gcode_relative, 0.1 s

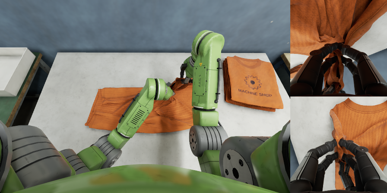R 481 -206 160, 17 -1 -99, -98 -8 -17, 0, tips 19 -8 148, 18 7 148, -18 8 148, -18 -6 148. L 449 -120 84, 43 -34 -83, 77 62 15, 0, tips 19 3 147, 18 -6 149, -18 -7 148, -18 8 148. Base. Head 0 63. Camera 96 -1 718, 45 0 -89, 0 -100 0

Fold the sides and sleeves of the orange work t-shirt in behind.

T1 G91 G1 X-5.0 Y-0.1 Z-2.5 A-0.2 B-1.0 C1.0 S0.0
T2 G91 G1 X-2.0 Y2.5 Z-0.3 A1.2 B-1.1 C-2.4 S0.5
